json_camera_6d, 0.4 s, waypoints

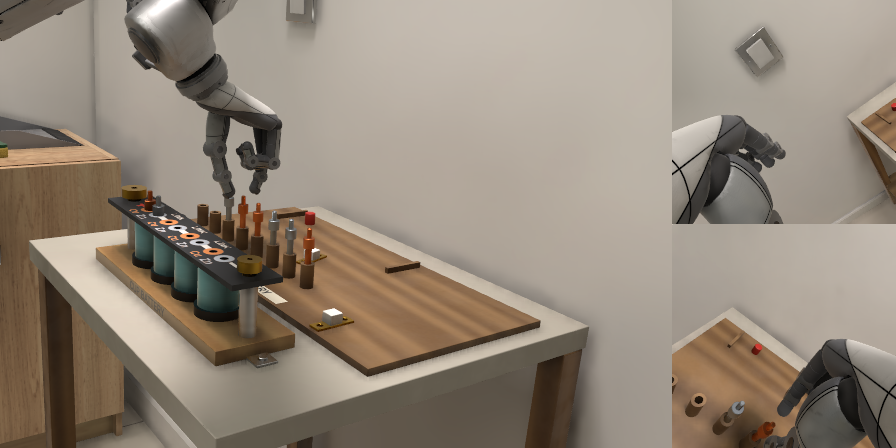R -125 -52 1014, -4 95 30, 81 -14 56, 11, tips 15 31 134, 16 70 135, 7 47 80, -11 43 71. L -367 -334 1184, -7 96 28, -81 11 -58, 104, tips 9 10 133, 25 -112 135, 6 -113 135, -11 -113 131. Base. Camera 343, 7 -96 -28
{"right": {"position": [-0.125, -0.052, 1.014], "rotation": [-0.581, -0.268, 0.769, 0.813, -0.142, 0.565], "gripper": 0.011, "thumb": [0.015, 0.031, 0.134], "index": [0.016, 0.070, 0.135], "middle": [0.007, 0.047, 0.080], "ring": [-0.011, 0.043, 0.071]}, "left": {"position": [-0.367, -0.334, 1.184], "rotation": [0.587, 0.265, -0.765, -0.807, 0.113, -0.580], "gripper": 0.104, "thumb": [0.009, 0.010, 0.133], "index": [0.025, -0.112, 0.135], "middle": [0.006, -0.113, 0.135], "ring": [-0.011, -0.113, 0.131]}, "base": [0.000, 0.000, 0.000]}

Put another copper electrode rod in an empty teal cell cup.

{"right": {"position": [-0.126, -0.029, 1.024], "rotation": [-0.580, -0.268, 0.769, 0.813, -0.142, 0.564], "gripper": 0.010, "thumb": [0.015, 0.032, 0.134], "index": [0.016, 0.069, 0.135], "middle": [0.007, 0.047, 0.080], "ring": [-0.011, 0.044, 0.071]}, "left": {"position": [-0.367, -0.334, 1.185], "rotation": [0.587, 0.265, -0.765, -0.807, 0.113, -0.580], "gripper": 0.104, "thumb": [0.009, 0.010, 0.133], "index": [0.025, -0.112, 0.135], "middle": [0.006, -0.113, 0.135], "ring": [-0.011, -0.113, 0.131]}, "base": [0.000, 0.001, 0.000]}
